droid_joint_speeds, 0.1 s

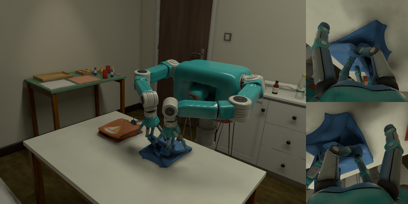R joints 91 16 -77 57 96 -94 -140, 503 -28 84, -17 -7 -98, -93 -31 19, 0, tips 0 -18 122, 75 0 122, 0 -6 121, -76 0 122. L joints 82 31 -69 70 -85 93 73, 510 105 83, -19 -6 -98, 93 31 -20, 1, tips 0 8 121, 76 0 122, 0 -7 121, -81 0 120. Torso joints 377. Base. Camera 1328 719 655, -70 -63 -33, -68 73 3

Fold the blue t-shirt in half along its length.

[-0.02, -0.05, -0.01, -0.11, -0.02, 0.02, -0.08, 1.00, 0.000, 0.000, 0.000, 0.000, 0.000, 0.000, 0.000, 0.000, 0.000, 0.000, 0.000, 0.000, -0.01, -0.05, -0.02, -0.11, -0.03, -0.03, -0.07, 1.00, 0.000, 0.000, 0.000, 0.000, 0.000, 0.000, 0.000, 0.000, 0.000, 0.000, 0.000, 0.000, 0.000, 0.000, 0.000, 0.00]
